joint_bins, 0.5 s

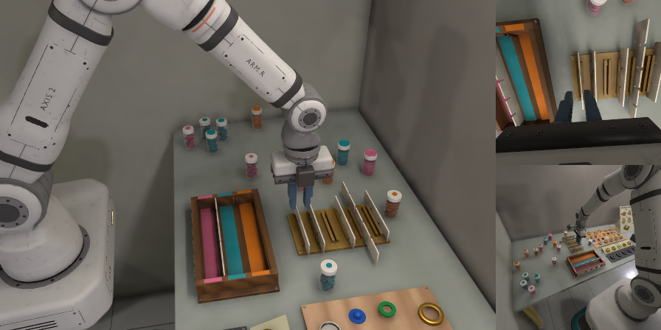R joints 0 31 109 0 41 -85, 567 0 93, 0 0 -100, 100 -8 0, 18. Torso joints 464. Base. Camera 347 -622 704, 14 78 -61, 97 -22 -5

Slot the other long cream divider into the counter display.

131 175 45 128 164 125 42 128 128 128 128
